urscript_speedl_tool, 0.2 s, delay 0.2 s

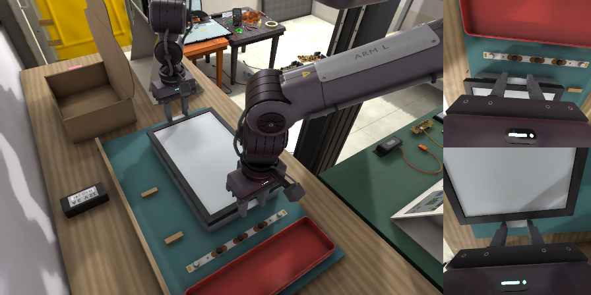R -122 527 652, -1 100 0, -84 0 -54, 39. L 75 524 343, 0 100 0, -84 0 -54, 39. Base. Camera 593, 1 71 70, 100 -2 0

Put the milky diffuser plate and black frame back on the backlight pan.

speedl(in_tool([-0.007, 0.004, 0.036, 0.01, 0.03, 0.03]), a=5) # right
rq_move(254) # right
speedl(in_tool([-0.005, 0.008, 0.034, 0.01, 0.00, 0.02]), a=5) # left
rq_move(255) # left
set_base([0.000, 0.000, 0.00])
